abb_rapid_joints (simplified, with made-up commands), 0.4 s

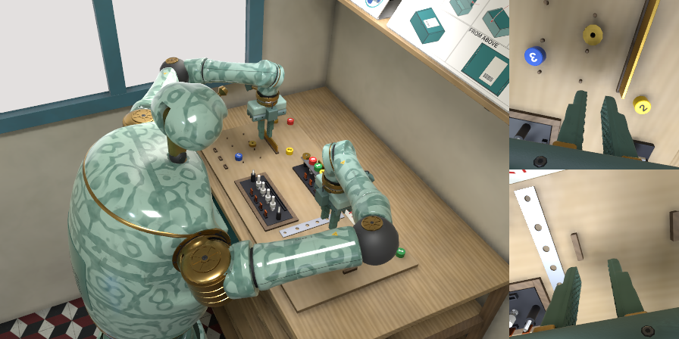R joints 119 24 -102 102 -108 98 -134, 499 -70 97, 0 0 -100, 1 -100 0, 30. L joints 101 63 -79 106 133 -121 -5, 505 331 96, -2 -2 -100, 100 0 -2, 17. Torso joints 197. Base. Camera -89 -834 1080, 33 68 -65, 91 -41 2
T_ROB_R: MoveAbsJ [119.4,23.7,-101.8,101.9,-108.0,98.1,-134.4], v10, fine, tool0;
T_ROB_R: g_MoveTo 29.6;
T_ROB_L: MoveAbsJ [100.5,63.2,-78.5,106.4,132.7,-120.7,-5.3], v10, fine, tool0;
T_ROB_L: g_MoveTo 16.8;
Set_torso [197.2];
Set_base [0.0,0.0,0.0];

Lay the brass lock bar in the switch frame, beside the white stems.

T_ROB_L: MoveAbsJ [96.1,64.3,-75.1,91.6,128.0,-119.9,-22.1], v300, fine, tool0;
